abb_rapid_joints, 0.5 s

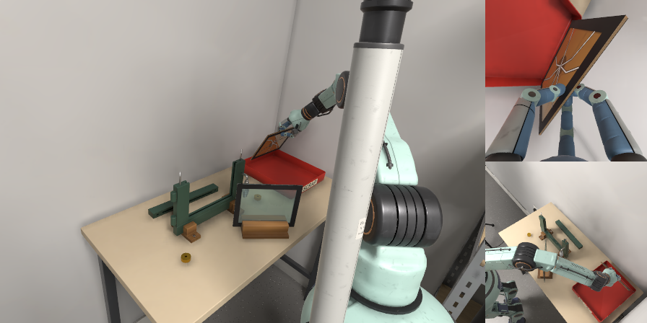R joints 31 53 58 52 44 -79, 707 -289 965, 63 20 -75, 72 21 66, 0, tips 0 -10 146, 6 5 146, -5 5 146. Torso joints 274. Base. Camera -271 521 1450, 75 -47 -46, -48 -87 11
MoveAbsJ [31.0,52.6,57.8,52.0,44.1,-79.4], vmax, fine, tool0;
g_MoveTo 0.1;
Set_thumb [0.0,-9.6,146.2];
Set_index [5.6,4.9,146.0];
Set_middle [-5.0,4.8,146.1];
Set_torso [274.2];
Set_base [0.0,0.0,0.0];

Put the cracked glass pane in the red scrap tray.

MoveAbsJ [30.8,54.7,58.9,54.9,42.0,-83.1], vmax, fine, tool0;
g_MoveTo 14.4;
Set_thumb [0.0,9.4,135.1];
Set_index [-16.0,-9.6,128.8];
Set_middle [15.8,-9.6,128.1];
